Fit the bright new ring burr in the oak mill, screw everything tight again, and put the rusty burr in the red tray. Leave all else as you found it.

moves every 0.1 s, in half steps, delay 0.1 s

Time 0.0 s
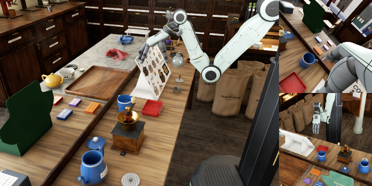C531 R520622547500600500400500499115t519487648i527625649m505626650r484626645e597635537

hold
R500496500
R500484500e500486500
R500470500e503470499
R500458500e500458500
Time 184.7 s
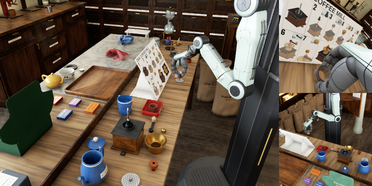C531 R564660591500600500437500577043t519525649i531587650m508587650r487552567e628639505

R500460500e500460500
R500460500e500460500
R500458500e500460500
R500458500e500460500
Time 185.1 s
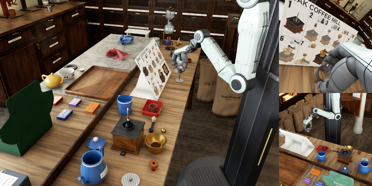C531 R564651591500600500437500577043t519525649i531587650m508587650r487552567e628631505

R500458500e500460500
R500460500e500460500
R500462500e501460498
R501470498e503458495
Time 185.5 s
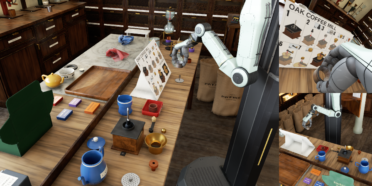C531 R564641591500600500437500577043t519525649i531587650m508587650r487552567e628622505

R501480498e503468495
R500490500
hold
hold
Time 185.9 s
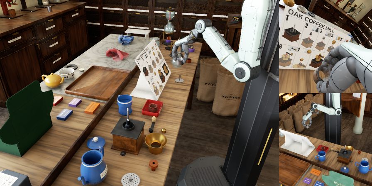C531 R564639591500600500437500577043t519525649i531587650m508587650r487552567e628618504

hold
hold
R489496480500498500500
R475496456500496500500
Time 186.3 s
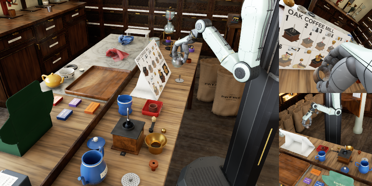C531 R563639589500600500436500577043t519525648i531587650m508587650r487552567e629618504

R460496433500490500500
R450496418500486500500
R446498412500486500500
R446496414499486502500
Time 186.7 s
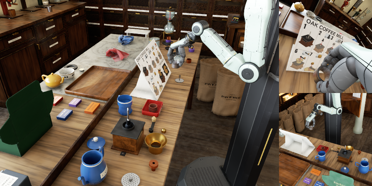C531 R551638570500600501429500570043t519525648i531587650m508587650r487552567e636617503

R446496414499484502500
R446496414497484501500
R446496414497484501500
R446496417499484502500
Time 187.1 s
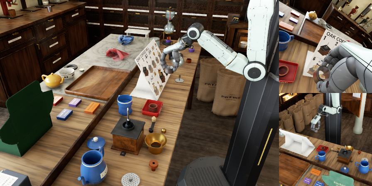C531 R539638551500600501421499561043t519525648i531587650m508587650r487552567e639617508

R446498414499484502500
R443498410497484501500
R441496406497484501500
R441496406497484501500
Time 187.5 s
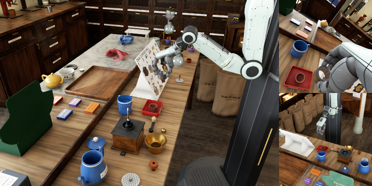C531 R528637534500600501415499553043t519525648i531587650m508587650r487552567e634618515

R439496405497484501500
R439496405498484499500
R441496406498482499500
R441496406499482502500
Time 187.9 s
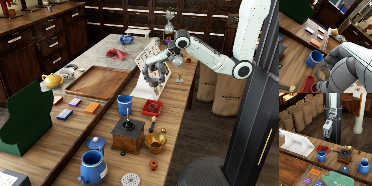C531 R515637513500600501409500542043t519525648i531587650m508587650r487552567e620619516

R441496406499484502500
R441494406497484501500
R441494406497484501500
R440496408497482501500
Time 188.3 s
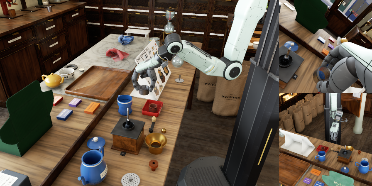C531 R502637492500600501405500531043t519525648i531587650m508587650r487552567e606617511

R441496409497482501500
R442496412499484502500
R449496420499486502500
R460496441499490502500
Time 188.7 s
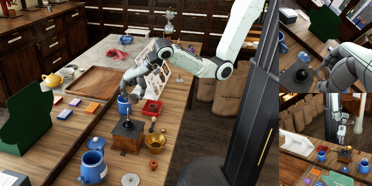C531 R490636473500600501402500519043t519525648i531587650m508587650r487552567e593614503

R475496463499494502500
R488496484
hold
hold
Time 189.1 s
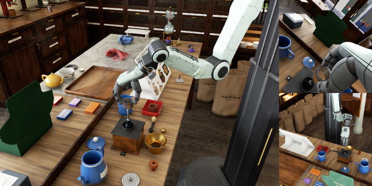C531 R487636468499600501401499516043t519525648i531587650m508587650r487552567e589612501

hold
R501508503
R501522503
R501542503
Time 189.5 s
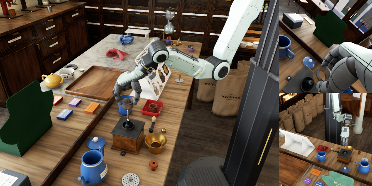C531 R487638468499600500401499516043t519525648i531587650m508587650r487552567e590613501

R499560502
R500572500
R500576500
R502566501
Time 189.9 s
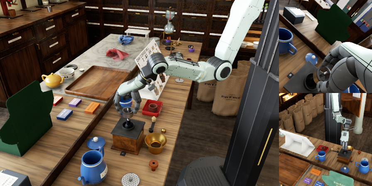C531 R486654468500600500401500516043t519525648i531587650m508587650r487552567e594614503

R502550501
R500532500
R500520500
R500516500
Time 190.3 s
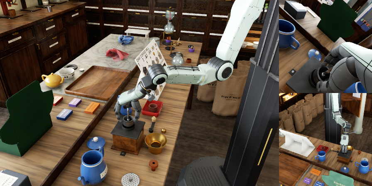C531 R486662468499600500401499516043t519525648i531587650m508587650r487552567e595614504

R500514500
R502516501
R502514501
hold
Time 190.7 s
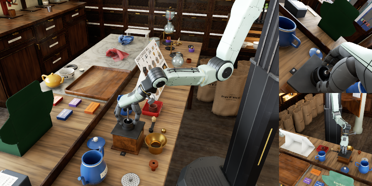C531 R487666468499600500401499516043t519525648i531587650m508587650r487552567e596615504

R500500500
hold
Ri500493499m500491497
R500500500t501511498i500495499m500493498
R500500500500498500500t500504500i500498500m500498500
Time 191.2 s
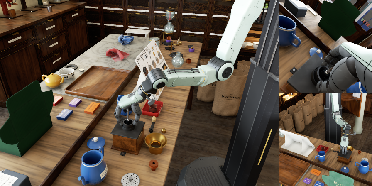C531 R486666468499600500401499516043t519525649i531587650m508586650r487552567e596615504

Rt500499500i499500500m500501500
Ri499501500
R500496500500498500500i500501500m500501500
R500482500500494500500t500500499i500502500m500501500
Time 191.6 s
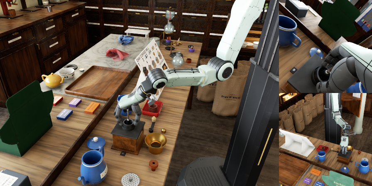C531 R486666468499600500401499515047t519522649i531588650m508588650r487552567e596615504

R500466500500488500500t500498500i500503500m500503500
R500450500500478500500t500494500i500507500m500509500r500498503
R502440501499470497500t500491500i500510500m500511500r500497507
R502436501501464498500t500489500i500512500m500511500r500497508
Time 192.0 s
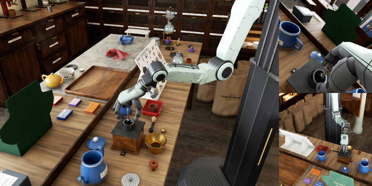C531 R487656468499600500400499499059t519518649i531595650m508596650r487550570e595615505

R500436500500464500500t500489500i500512500m500510500r500498508
R500436500500464500500t500489500i500511500m500510500r500499506
R500440500500466500500t501489500i500511500m500511500
R512456495499470497500t501488500i500511500m500511500
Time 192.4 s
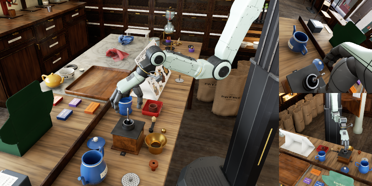C531 R487642468499600500404499472086t519504649i531610650m508608650r487548579e592614506

R524472491499472497500t500488500i500510500m500512499
R541490484500470500500t500488500i500511500m500511500
R555504481500468500500m500508500
R560512479501466498500i500503500
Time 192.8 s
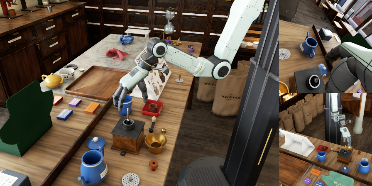C531 R495639465499600500413499451114t519490648i531624649m508622650r487548579e596615508

R559516478501464498500
R558516480498464499500
R558518480498464499500
R559518478499464497500
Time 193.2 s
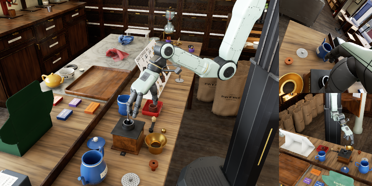C531 R508643460499600500430499429115t519489648i531624650m508623650r487548579e603617510

R556516479499466497500
R549514482500470500500
R540512486500476500500
R523508492499486497500
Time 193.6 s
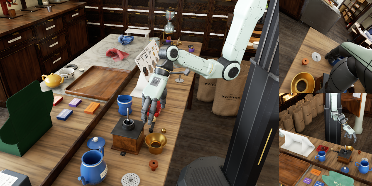C531 R519646456499600500448500415115t519489648i531624650m508623650r487548579e608618511

hold
hold
hold
hold
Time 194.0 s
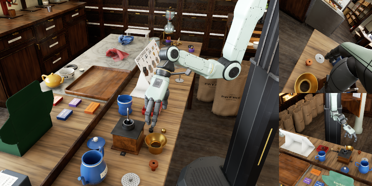C531 R520646456500600500450500414115t519489648i531624650m508623650r487548579e608618511

R500502500
R500514500e502514501
R500530500e502532501
R500544500e502542501
R500554500e503542502
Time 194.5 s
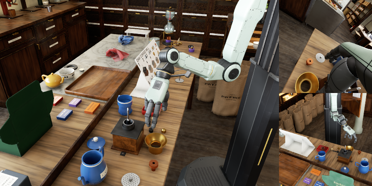C531 R520651456500600500450500414115t519489648i531624650m508623650r487548579e608623511

R500548500e503540502
R500538500e502540501
R500536500e500540500
R500540500e500540500
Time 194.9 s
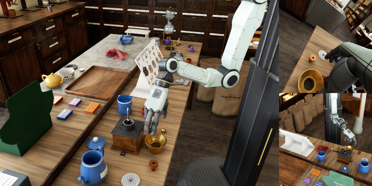C531 R520662456500600500450500414115t519489648i531623650m508623650r487548579e608632511

R500540500e502540501
R500538500e500540500
R500530500e498540499
R500518500e497532498
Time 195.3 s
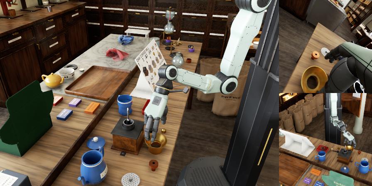C531 R520670456500600500450500414115t519489648i531623650m508623650r487548579e608641511

hold
hold
hold
hold
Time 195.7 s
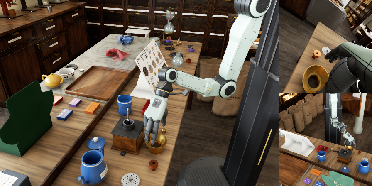C531 R520671456500600500450500414115t519489648i531623650m508623650r487548579e607642511

hold
R497518501
R495538501
R496550502
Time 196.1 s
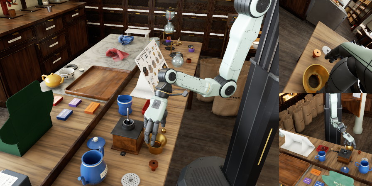C531 R519676456500600500450500414115t519489648i531623650m508623650r487548579e608643511

R497550501
R499540502
R500526500
R502514501
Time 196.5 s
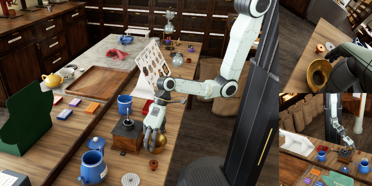C531 R519684456500600500450500414115t519489648i531623650m508623650r487548579e610643512

hold
hold
hold
Rt500507501i500497500m500497500
Rt500508501i500495500m500496500
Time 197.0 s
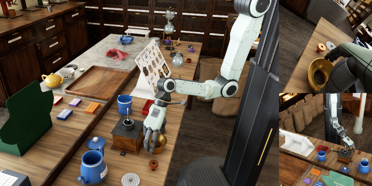C531 R519684456500600500450500414114t520490648i531622650m508623650r487548579e610643512

R498500499500498500500m500496500
Rt500505500i500496500m500496500
Rt500499500i500495500m500496500
Ri500495500m500496500
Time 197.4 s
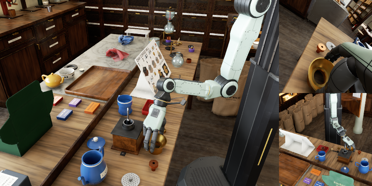C531 R519684456500600500450500413101t520497649i531617650m508618650r487548579e610643512

Ri500501500m500496500
R502500501500498500500m500495500
Rm500495500
Rt500501500i500499500m501500500
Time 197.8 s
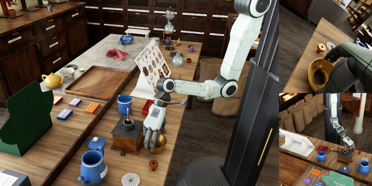C531 R519684456500600500451500413102t520494649i531618650m508613650r487548579e610643512

Rt500507501i500496501m500499500r500500499
R500500500500498500500t500512502i500494501m500497500r500500497
Rt500514502i499493501m500494500r500500496
R500498500t500512502m500493500
R500494500500502500500r500500497
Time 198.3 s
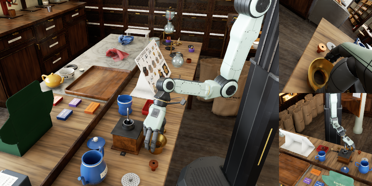C531 R519684456500600500452500412097t520498649i531615650m508614650r487548576e609643512

R500488500500506500500t500511501r500500497
R500484500r500500497
R500486500r500501497
R500490500r500501497
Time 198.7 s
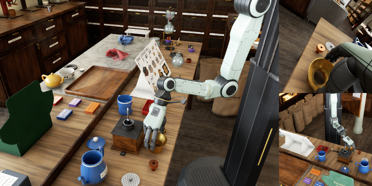C531 R519682456500600500450500414097t520497649i531614650m508613650r487548573e610643512

hold
Rr500501497
hold
R500498500
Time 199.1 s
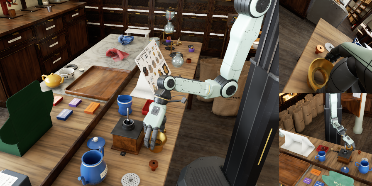C531 R519681456500600500450500414097t520498649i531614650m508613650r487550569e609643512

R500490500i500494501r500502499e500492500
R500476500e502476501
R500462500e500462500
R500450500e500458500
